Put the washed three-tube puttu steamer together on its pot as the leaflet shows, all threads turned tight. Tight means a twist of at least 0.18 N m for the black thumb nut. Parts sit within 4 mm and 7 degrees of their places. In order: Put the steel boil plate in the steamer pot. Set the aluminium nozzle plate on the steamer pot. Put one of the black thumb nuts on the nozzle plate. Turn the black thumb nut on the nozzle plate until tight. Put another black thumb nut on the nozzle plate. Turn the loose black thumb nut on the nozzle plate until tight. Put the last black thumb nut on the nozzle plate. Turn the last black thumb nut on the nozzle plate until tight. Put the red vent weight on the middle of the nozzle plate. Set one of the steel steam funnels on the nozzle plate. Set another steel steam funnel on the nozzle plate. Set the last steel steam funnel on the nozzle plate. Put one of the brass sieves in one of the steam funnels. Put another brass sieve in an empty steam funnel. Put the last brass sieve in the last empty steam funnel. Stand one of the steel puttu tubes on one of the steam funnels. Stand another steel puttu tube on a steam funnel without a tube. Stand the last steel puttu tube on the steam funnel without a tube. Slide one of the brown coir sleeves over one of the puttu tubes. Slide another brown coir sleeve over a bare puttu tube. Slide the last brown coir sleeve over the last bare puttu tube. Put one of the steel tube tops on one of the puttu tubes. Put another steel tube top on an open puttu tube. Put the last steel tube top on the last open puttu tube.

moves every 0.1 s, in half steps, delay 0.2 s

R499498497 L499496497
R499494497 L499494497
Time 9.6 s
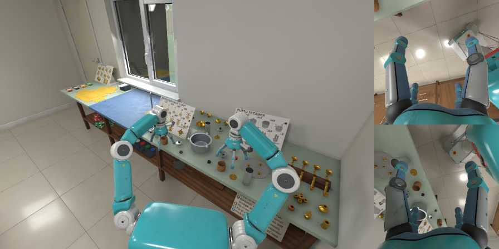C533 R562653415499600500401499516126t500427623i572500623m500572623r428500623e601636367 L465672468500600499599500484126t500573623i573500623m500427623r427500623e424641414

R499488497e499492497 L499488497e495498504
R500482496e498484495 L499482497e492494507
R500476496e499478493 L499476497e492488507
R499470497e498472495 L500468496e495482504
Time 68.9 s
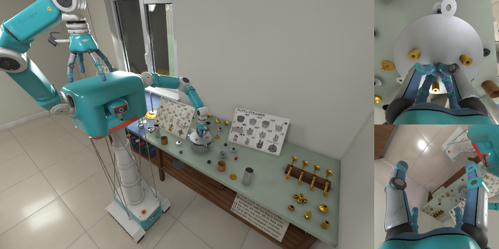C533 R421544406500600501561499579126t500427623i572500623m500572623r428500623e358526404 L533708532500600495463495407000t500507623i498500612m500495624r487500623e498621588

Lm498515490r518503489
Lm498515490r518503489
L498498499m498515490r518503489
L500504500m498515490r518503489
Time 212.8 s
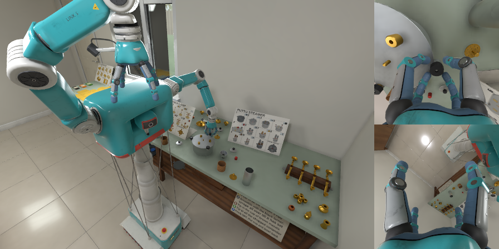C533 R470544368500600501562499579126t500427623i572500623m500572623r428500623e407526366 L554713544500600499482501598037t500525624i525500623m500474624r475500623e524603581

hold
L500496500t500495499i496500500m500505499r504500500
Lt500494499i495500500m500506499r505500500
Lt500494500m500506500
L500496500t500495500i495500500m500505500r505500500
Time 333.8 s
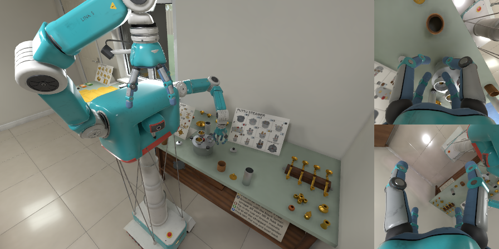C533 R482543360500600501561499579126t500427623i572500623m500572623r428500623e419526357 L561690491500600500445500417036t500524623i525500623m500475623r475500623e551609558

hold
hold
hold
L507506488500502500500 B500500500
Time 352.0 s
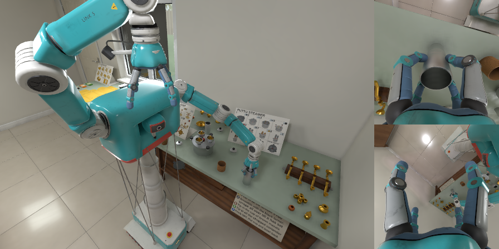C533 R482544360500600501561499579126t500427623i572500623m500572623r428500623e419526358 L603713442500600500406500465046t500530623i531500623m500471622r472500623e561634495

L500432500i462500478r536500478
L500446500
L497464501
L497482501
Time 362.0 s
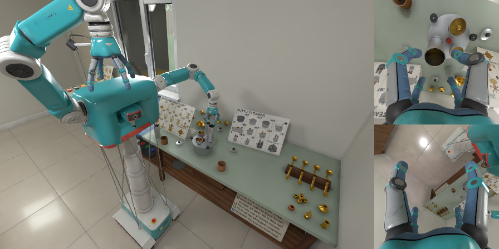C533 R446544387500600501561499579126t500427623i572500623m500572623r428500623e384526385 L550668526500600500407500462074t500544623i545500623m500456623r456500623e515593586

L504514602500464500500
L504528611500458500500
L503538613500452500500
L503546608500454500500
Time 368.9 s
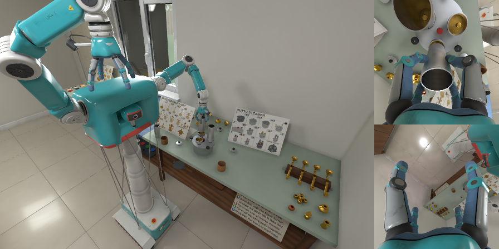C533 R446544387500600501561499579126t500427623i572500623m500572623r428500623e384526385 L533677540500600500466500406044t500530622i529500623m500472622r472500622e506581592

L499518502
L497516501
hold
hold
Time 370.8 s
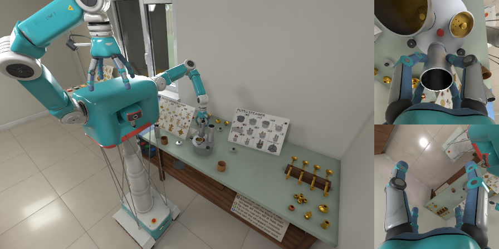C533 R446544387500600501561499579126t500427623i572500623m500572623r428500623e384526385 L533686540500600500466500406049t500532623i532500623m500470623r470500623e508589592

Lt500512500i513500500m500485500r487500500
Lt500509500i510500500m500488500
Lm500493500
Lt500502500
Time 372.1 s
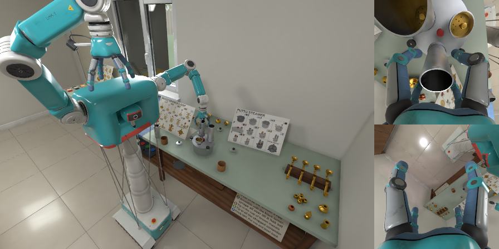C533 R446544387500600501561499579126t500427623i572500623m500572623r428500623e384526385 L533686540500600500466500406076t500545623i544500623m500455623r456500623e508589592

L498438499
L498434499
L497448501
L499468502
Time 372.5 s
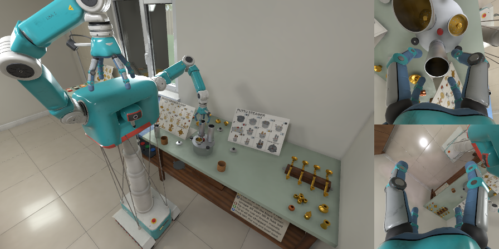C533 R446544387500600501561499579126t500427623i572500623m500572623r428500623e384526385 L533675540500600500466500406076t500545623i544500623m500455623r456500623e506581592

L500486500
hold
hold
hold
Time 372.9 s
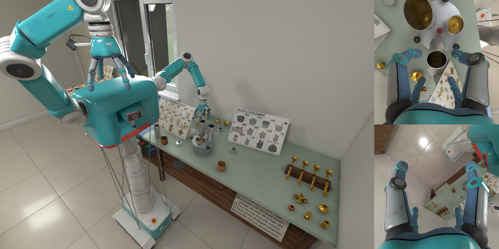C533 R446544387500600501561499579126t500427623i572500623m500572623r428500623e384526385 L533670540500600500466500406076t500545623i544500623m500455623r456500623e503575592

hold
B499500500
B495500500
B487500500
B478500500
B470500500
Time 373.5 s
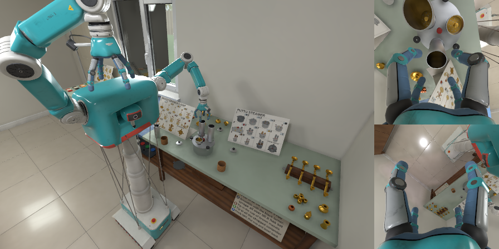C533 R446544387500600501561499579126t500427623i572500623m500572623r428500623e383526386 L533670540500600500466500406076t500545623i544500623m500455623r456500623e503575592

B461500500
L496496503 B453500500
B447500500
B441500500
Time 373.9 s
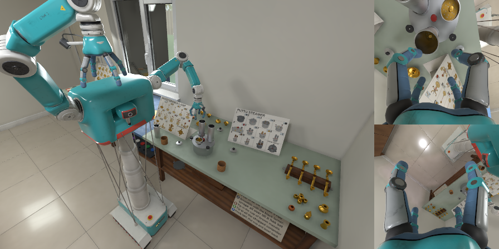C533 R435544395500600501561499579126t500427623i572500623m500572623r428500623e372526394 L522670548500600500466500406076t500545623i544500623m500455623r456500623e492575600

B437500500
B434500500
B432500500
B431500501
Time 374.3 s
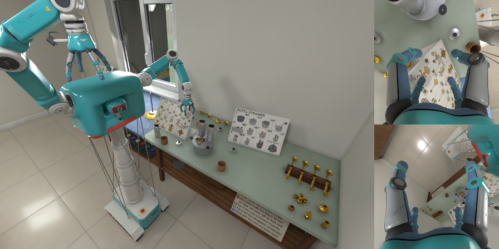C533 R415544411500600501561499579126t500427623i572500623m500572623r428500623e352526409 L502670564500600500466500406076t500545623i544500623m500455623r456500623e472575616

B433500501
B435500501
B439500501
B444500501
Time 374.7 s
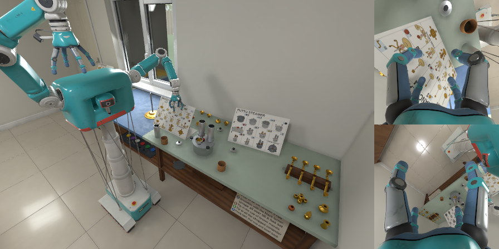C533 R391543429500600501561499579126t500427623i572500623m500572623r428500623e329526427 L478670582500600500466500406076t500545623i544500623m500455623r456500623e448575634

B450500501
B458500501
B466500501
B474500501
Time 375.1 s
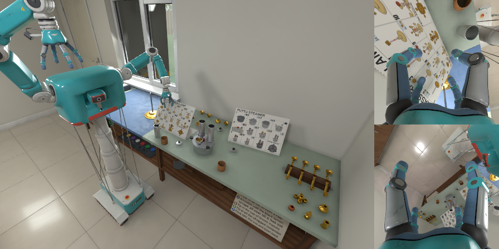C533 R371543445501600501561499579126t500427623i572500623m500572623r428500623e309526442 L458670597500600500466500406076t500545623i544500623m500455623r456500623e429575649

B483500501
hold
hold
hold
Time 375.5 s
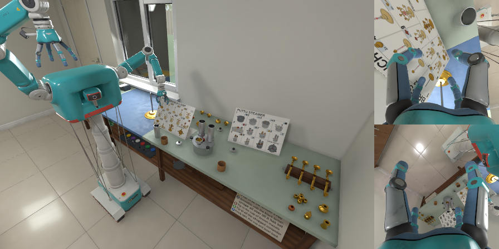C533 R362543452501600501561499579126t500427623i572500623m500572623r428500623e300526450 L449669605500600500467500406076t500545623i544500623m500455623r456500623e419575657

L497506489
L487512477
L482524458
L480538439
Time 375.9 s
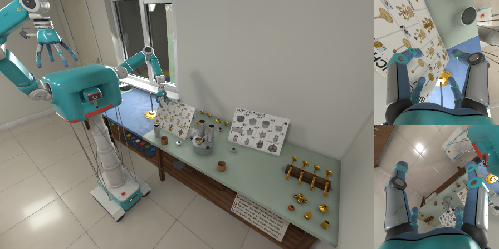C533 R362544452500600501561499579126t500427623i572500623m500572623r428500623e300526450 L449670604500600500467500406076t500545623i544500623m500455623r456500623e419576657

L476550421
L470558411
L469562413
L470562420500498500500
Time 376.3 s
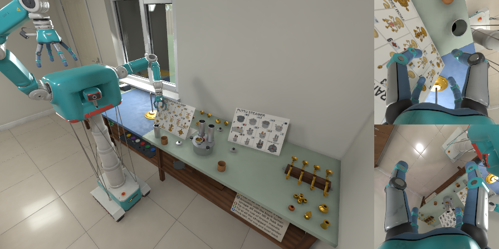C533 R362544452500600501561499579126t500427623i572500623m500572623r428500623e300526450 L445679591500600500466500406076t500545623i544500623m500455623r456500623e427594655

L476556439
L483546459
L490534476
L495522488
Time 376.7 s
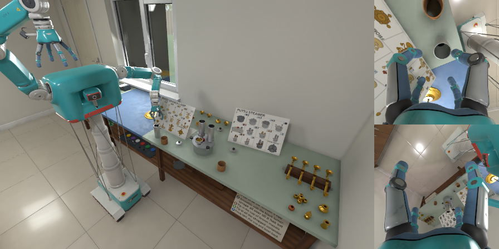C533 R362544452500600501561499579126t500427623i572500623m500572623r428500623e300526450 L439692574500600500467500406076t500545623i544500623m500455623r456500623e434618643

L497510496
hold
hold
L494508506t500497500i498500500m500503500r502500500
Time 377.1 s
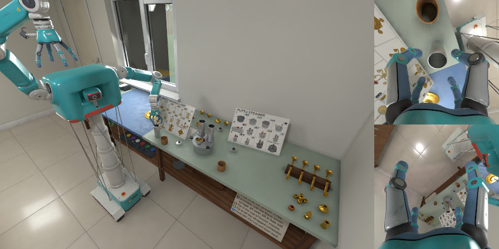C533 R362544452500600501561499579126t500427623i572500623m500572623r428500623e300526450 L438698570500600500467500406076t500545623i544500623m500455623r456500623e434624640

L491520509t500494500i491500499m500509499r509500500
L491532509t500497500i498500500m500503500r502500500
L494540506500502500500t500492499i489500499m500511499r511500499
L496548503t500501500i502500500m500498500r498500500
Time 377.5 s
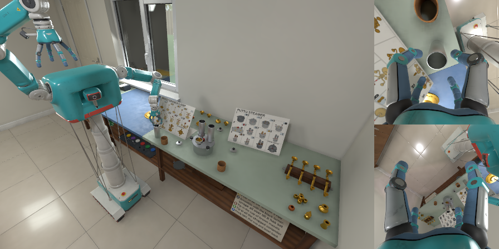C533 R362544452500600501561499579126t500427623i572500623m500572623r428500623e300526450 L437701571500600500467500406071t500542623i542500623m500458623r458500623e433625640

L499552502
L497548501
L499538502
L499520502
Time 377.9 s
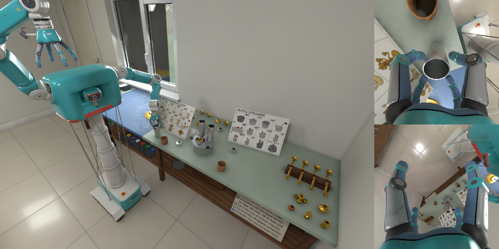C533 R362544452500600501561499579126t500427623i572500623m500572623r428500623e300526450 L436711572500600500466500406065t500540623i539500623m500461623r461500623e431631639

hold
hold
R497498501
L500498500
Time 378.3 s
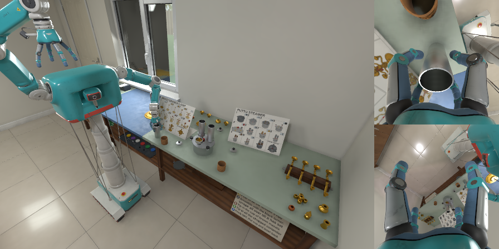C533 R362544452500600501561499579126t500427623i572500623m500572623r428500623e300526450 L436717572500600500466500406069t500541623i541500623m500459623r459500623e430634638

hold
hold
hold
L500494500t500495500i495500500m500505500r505500500
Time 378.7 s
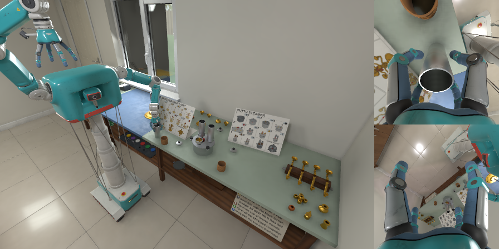C533 R362544452500600501561499579126t500427623i572500623m500572623r428500623e300526450 L436717572500600500466500406069t500541623i541500623m500459623r459500623e430634638

L500492500
L500492500t500495500
Lt500495500i496500500m500504500r504500500
Lt500495500i496500500m500504500r504500500
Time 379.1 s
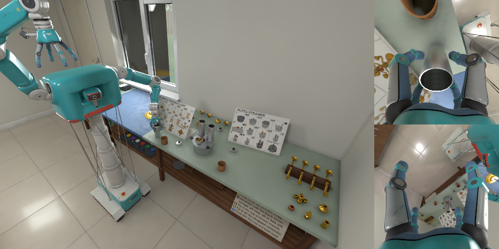C533 R362544452500600501561499579126t500427623i572500623m500572623r428500623e300526450 L436716572500600500466500406063t500538623i538500623m500462623r462500623e430634638

Lt500496500i496500500m500504500r504500500
Lt500496500i496500500m500504500r504500500
Lt500495500i496500500m500504500r504500500
Lt500501500i496500500m500504500r504500500
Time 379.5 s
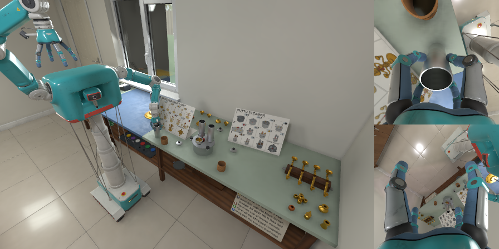C533 R362544452500600501561499579126t500427623i572500623m500572623r428500623e300526450 L436716572500600500466500406053t500533623i534500623m500466623r466500623e431634638

L500496500i501500500m500499500r504500500
L500484500m500499500r501500500
L500468500500494500500t500488496i485500495m500515495r514500495
L497450501500470500500t500477491i469500487m500530487r528500487
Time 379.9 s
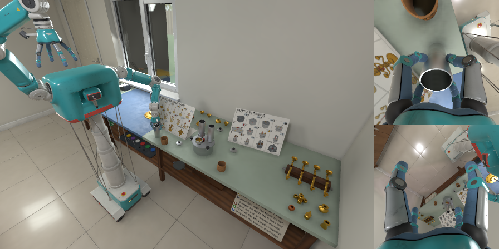C533 R362544452500600501561499579126t500427623i572500623m500572623r428500623e300526450 L436716572500600500466500406050t500532623i532500623m500469623r470500623e431634638

L499438502500442500500t500471486i461500478m500538479r537500478
L499436502500424500500
L500438500500422500500i463500479e503480511
L498448499499448502500
